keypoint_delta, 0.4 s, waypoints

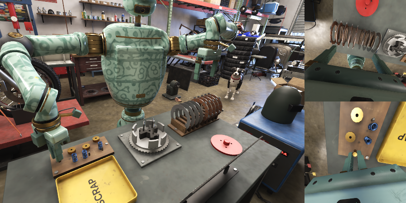R -293 403 380, 0 100 1, 87 1 -50, 14. L 258 182 693, 0 100 0, -81 1 -58, 110. Base. Camera 1304, 3 43 90, 100 -6 0

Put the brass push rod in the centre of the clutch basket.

R519449508512499493488499507 L499511501562499544439500455 B500500500
